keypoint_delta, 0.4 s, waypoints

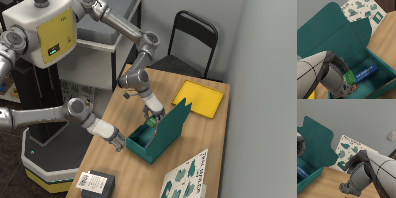R -79 1159 865, 29 96 4, 85 -24 -47, 36, tips 14 25 134, 25 77 135, 6 77 135, -11 78 131. L 80 1253 1062, -1 100 0, -78 -1 63, 38, tips 14 -23 134, 25 -76 135, 7 -77 135, -12 -76 132. Base. Camera 2137, 4 72 70, 100 -5 0

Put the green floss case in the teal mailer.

R500500500496501502503499498t500500500i500500500m500500500r500500500 L482544452511500490488500508t499487498i499507498m499503499r500503500 B500500500
